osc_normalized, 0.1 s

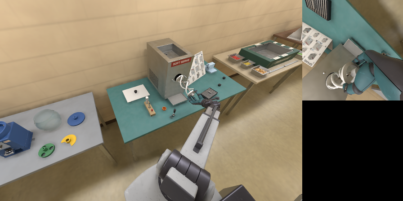R 514 -493 248, 98 2 20, 20 0 -98, 68, tips 14 9 123, 21 90 122, 4 92 123, -12 88 120, -28 85 105. Base. Head -26 48. Camera 24 135 962, 60 -29 -75, -43 -90 0

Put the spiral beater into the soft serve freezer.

[0.037, 0.004, -0.006, -0.006, 0.001, 0.014, -0.14, 0.000, 0.000, 0.000, 0.000, 0.000, 0.000, 0.000, 0.000, 0.000, 0.000, 0.000, 0.000, 0.000, 0.000, 0.000, 0.000, 0.000, 0.000, 0.000, 0.000]
